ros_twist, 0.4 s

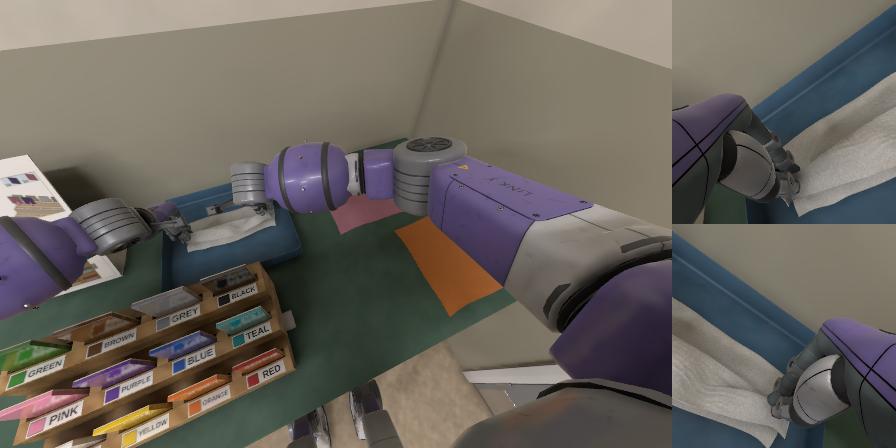R 563 82 63, 3 1 -100, 99 13 3, 0, tips 13 41 124, 21 47 124, 3 51 126, -13 47 122. L 534 271 62, 4 1 -100, -99 -14 -4, 0, tips 16 -40 125, 22 -53 127, 5 -51 126, -13 -47 122. Base. Head -15 55. Camera 141 -19 541, 56 -15 -82, -26 -97 0

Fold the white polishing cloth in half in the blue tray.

right_twist: {linear: {x: 0.046, y: 0.006, z: 0.030}, angular: {x: 0.00, y: 0.00, z: 0.00}}
right_gripper: {position: 0.000}
right_thumb: {thumb_x: 0.000, thumb_y: 0.000, thumb_z: 0.000}
right_index: {index_x: 0.000, index_y: 0.000, index_z: 0.000}
right_middle: {middle_x: 0.000, middle_y: 0.000, middle_z: 0.000}
right_ring: {ring_x: 0.000, ring_y: 0.000, ring_z: 0.000}
left_twist: {linear: {x: 0.046, y: 0.006, z: 0.031}, angular: {x: 0.00, y: 0.00, z: 0.00}}
left_gripper: {position: 0.000}
left_thumb: {thumb_x: 0.000, thumb_y: 0.000, thumb_z: 0.000}
left_index: {index_x: 0.000, index_y: 0.000, index_z: 0.000}
left_middle: {middle_x: 0.000, middle_y: 0.000, middle_z: 0.000}
left_ring: {ring_x: 0.000, ring_y: 0.000, ring_z: 0.000}
cmd_vel: {linear: {x: 0.000, y: 0.000}, angular: {z: 0.000}}
head: {pan: 0.00, tilt: 0.00}
